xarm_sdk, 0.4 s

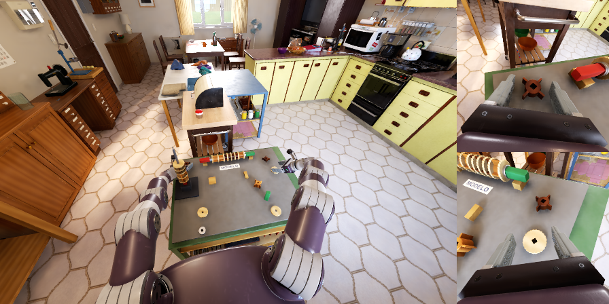R 594 -457 58, 59 42 -70, 58 -82 0, 74. L 756 138 33, 79 -38 -49, -43 -90 1, 71. Base. Camera 24 -17 837, 69 -14 -71, -19 -98 0
right.set_servo_cartesian([594.0, -456.7, 57.6, -179.9, -45.9, 35.1])
right.set_gripper_position(667)
left.set_servo_cartesian([756.1, 137.6, 32.8, 179.1, -60.6, -24.6])
left.set_gripper_position(642)
base.move(0.0, 0.0, 0.0)

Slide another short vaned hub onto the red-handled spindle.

right.set_servo_cartesian([593.8, -456.8, 57.7, -179.8, -45.9, 35.1])
left.set_servo_cartesian([755.9, 137.4, 32.1, 179.2, -60.7, -24.7])
left.set_gripper_position(280)
base.move(0.0, -0.1, 0.0)
